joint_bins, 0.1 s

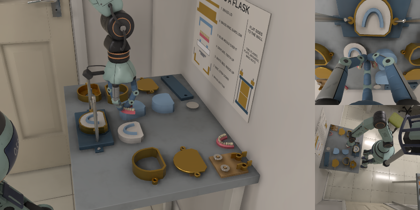R joints -6 22 125 -3 25 -53, 377 42 85, 1 -1 -100, 47 88 0, 4, tips 0 -8 146, 8 3 146, -12 7 147. Torso joints 280. Base. Camera 245 -788 605, 24 82 -53, 96 -27 3

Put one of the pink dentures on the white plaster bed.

125 120 144 128 120 131 0 128 128 128 128 128 128 128 128 128 128 128 128 128
